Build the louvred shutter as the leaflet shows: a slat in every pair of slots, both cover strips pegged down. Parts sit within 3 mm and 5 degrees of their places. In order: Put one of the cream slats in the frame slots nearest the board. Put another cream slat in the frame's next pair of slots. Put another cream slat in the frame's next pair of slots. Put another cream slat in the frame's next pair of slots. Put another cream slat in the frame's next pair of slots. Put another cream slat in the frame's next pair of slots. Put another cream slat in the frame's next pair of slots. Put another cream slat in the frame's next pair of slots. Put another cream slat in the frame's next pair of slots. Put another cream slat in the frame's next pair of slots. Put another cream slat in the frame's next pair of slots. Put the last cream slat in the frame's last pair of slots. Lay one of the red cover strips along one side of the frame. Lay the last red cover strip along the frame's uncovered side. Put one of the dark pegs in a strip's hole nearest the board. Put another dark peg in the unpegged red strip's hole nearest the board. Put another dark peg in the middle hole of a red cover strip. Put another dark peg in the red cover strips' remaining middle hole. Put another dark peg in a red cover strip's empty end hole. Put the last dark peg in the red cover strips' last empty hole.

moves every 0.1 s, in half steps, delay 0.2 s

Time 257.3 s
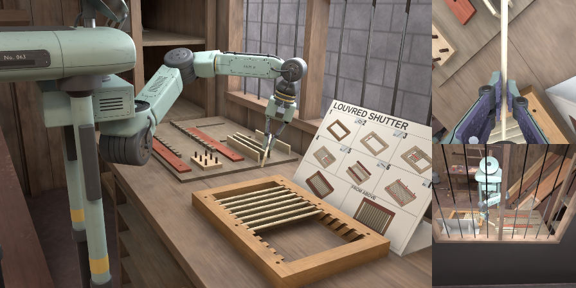C519 R547608556471596507592529476006e481551585

R505504359504534516500e592498436
R508504365505534515500e596500425
R510502364505534515500e599504412
R513502360507536515500e600508397
R516502365509534514500e593514387
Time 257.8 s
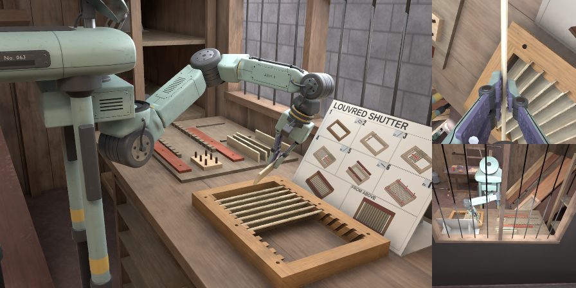C519 R549609520462590522576544451006e505550567

R520504364511534514500e585512370
R523504366511536512500e567496353
R523506366511536512500e545478336
R521508368510536510500e524472326
R519516387510530506500e510484344
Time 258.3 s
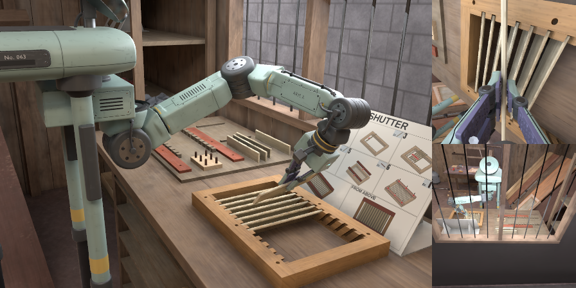C519 R554610484461581543551558436006e525550530

R518524410507526505500e502500372
R513532442505516503500e502514420
R506532472502508500500e506516462
R503522493
R502508500
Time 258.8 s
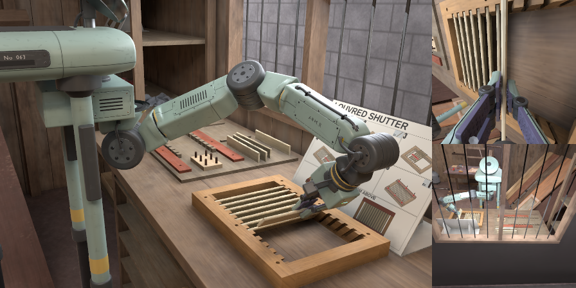C519 R558616464466576555535565432006e527551502

R502500502500500500500
hold
hold
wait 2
R497508507500500502500
R494514512500498502500
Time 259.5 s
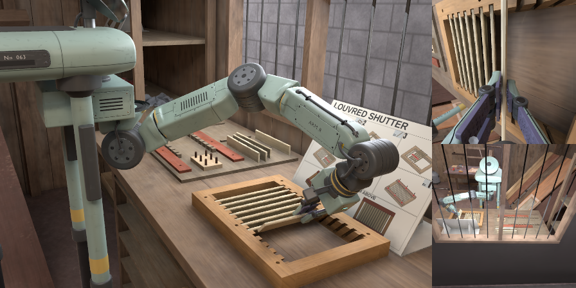C519 R558617464467576555535564432006e527552502

R495516513500498502500
R496514511498498502500
R498512509
R500510508500502500500
R498510509503504495500
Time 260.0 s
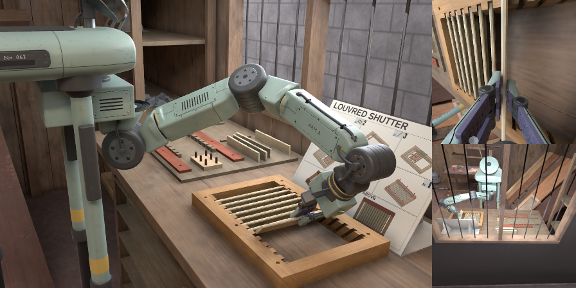C519 R557620467464576554535565432006e528553505

R492516510503506495500
R488526519503506495500
R485532524501504496500e507510531
R487532523e509516533
R490526519
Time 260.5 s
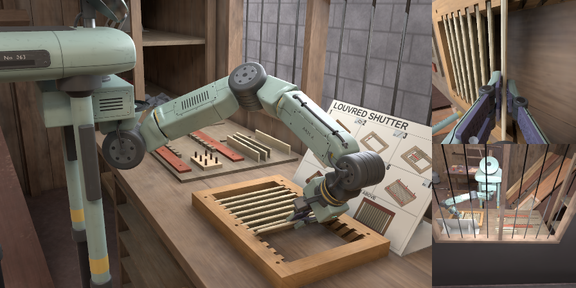C519 R555626471470576558535565432006e528552509

R494516512
hold
hold
R500500500500500500510
R500500500500500500508
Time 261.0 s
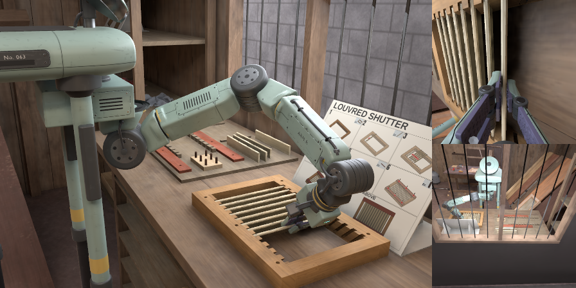C519 R553629473470576558535565432006e529554512

hold
hold
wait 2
R504490491
R510476481
R517456467
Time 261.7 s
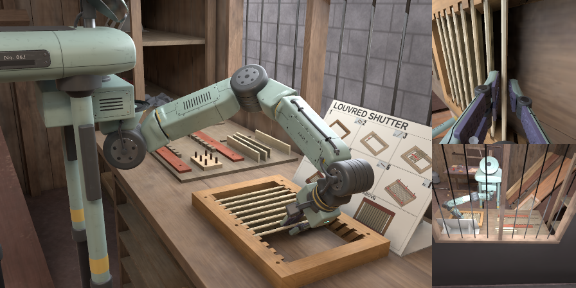C519 R553629473470576558535565432014e529554512

R521442466500502500500
R523436503496514499500e484468502
R523442554491526496509e472444549
R517460601488532494500e466446602
R508482623487534495500e465466635
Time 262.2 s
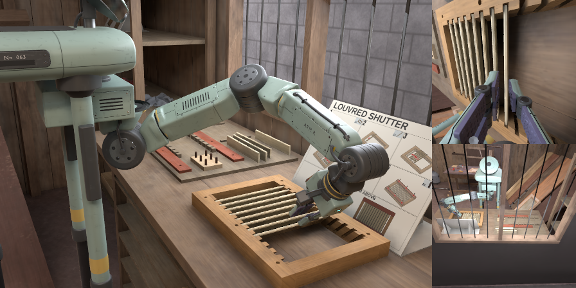C519 R558616470474577558531563429014e526548511

R502496633487534497500e462486650
R501498631487534499500e461516654
R501498629487532499500e457540653
R501498631487532499500e438534643
R502496633488532501500e420516627
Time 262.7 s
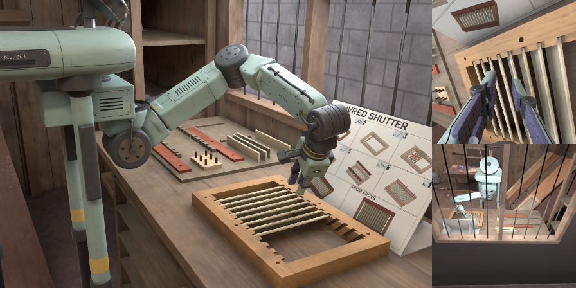C519 R560612502495585553509553416023e515547550

R500496635488534503500e405510616
R501498629488532503500e402516602
R502498633488534503500e397524595
R500498633488534503500e396530583
R499496631489534505500e401534570
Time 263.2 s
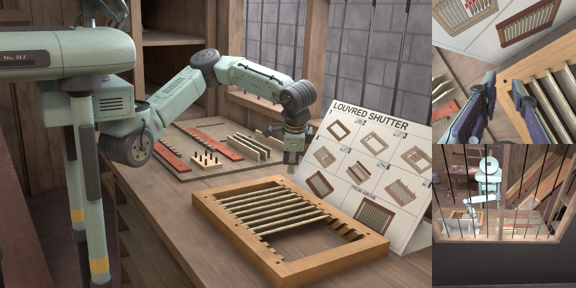C519 R560612536508591542482542411023e491552580

R499498630489534505500e410538557
R501498629489532507500e420540547
R500496635489534507500e429542539
R499498631489534507500e445536527
R499496631489534507500e457530520
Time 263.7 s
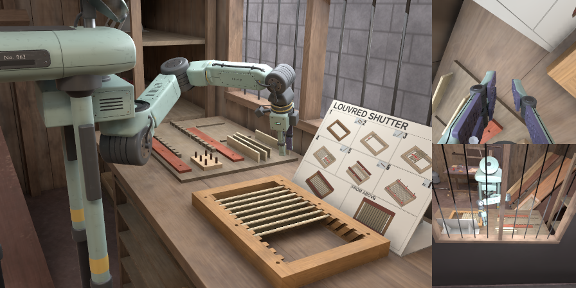C519 R560611571515595527454531417023e469562594

R499496631490534509500e476528514
R499498631492536510500e494520508
R499498630492534510500e506508501
R501500631494534510500e524506497
R500502627494534510500e539510493
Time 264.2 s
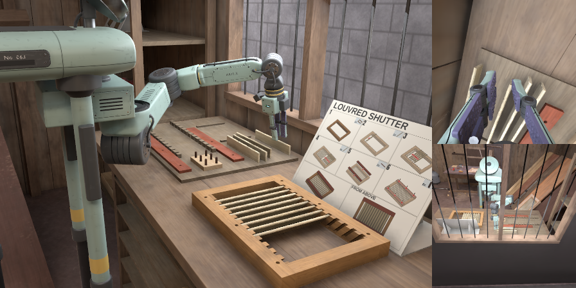C519 R560610605513598513429519432023e463568598

R502512606495528507500e543514492
R501518586497522507500e545512490
R501524557499516506500
R502526528
R502518510502504502500
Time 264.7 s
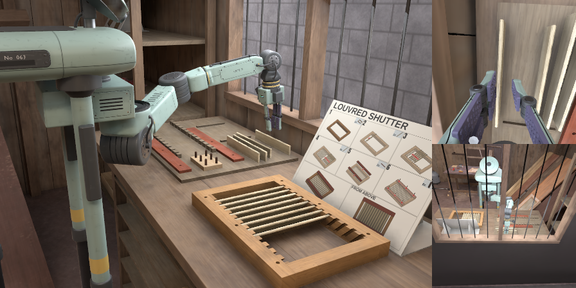C519 R559612633508600503413509451023e474572596

hold
hold
hold
hold
hold
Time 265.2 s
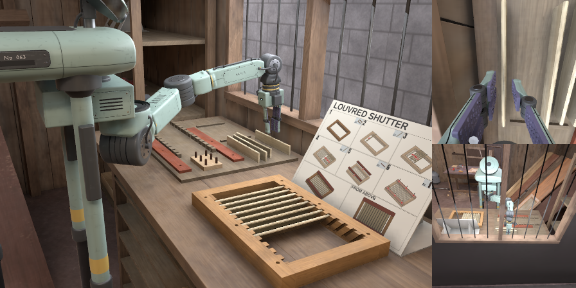C519 R559616635507600504412508454023e475573596

R502508500
R502520500
R504536501
R504542501
R502538502
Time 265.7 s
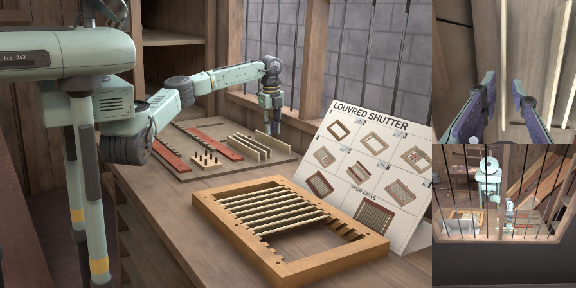C519 R560619636507600504412508454023e475575596

R500528500
R500514500
hold
R500500502
R500500502500500500477
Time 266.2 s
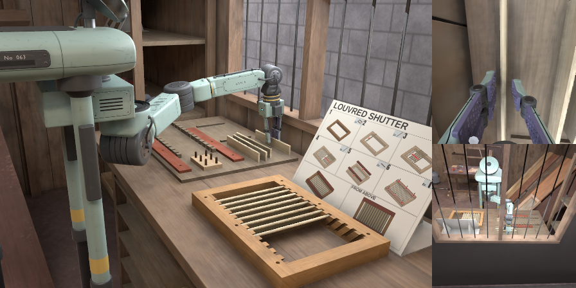C519 R560625636507600504412508454023e474578597

hold
hold
hold
hold
hold
hold
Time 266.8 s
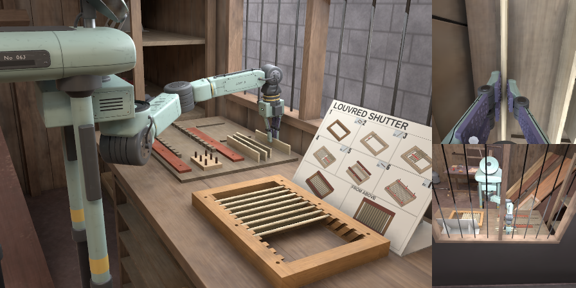C519 R560625636507600504412508454007e475578597

hold
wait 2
R500490500
R500476500
R500456498e503474493
R500444498e506466490
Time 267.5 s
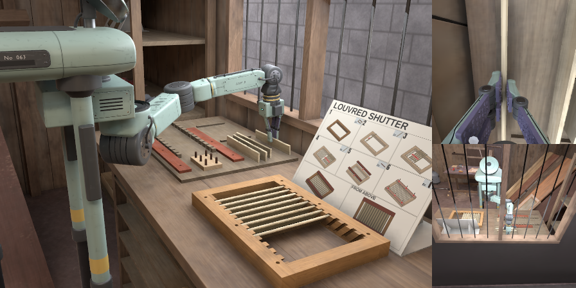C519 R560624636507600504412508454006e475577597

R500438500
R502438500
R502450500
R500466500
R500484500
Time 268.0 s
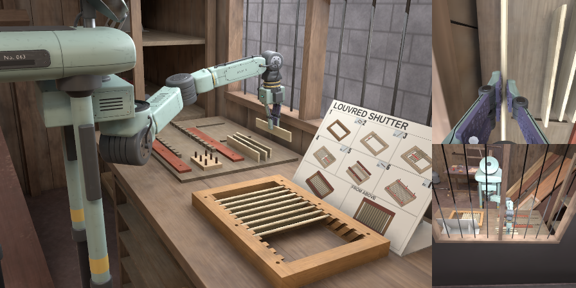C519 R561610636507600504412508454006e478570594

hold
hold
hold
B500498500
B499492500
B498483500
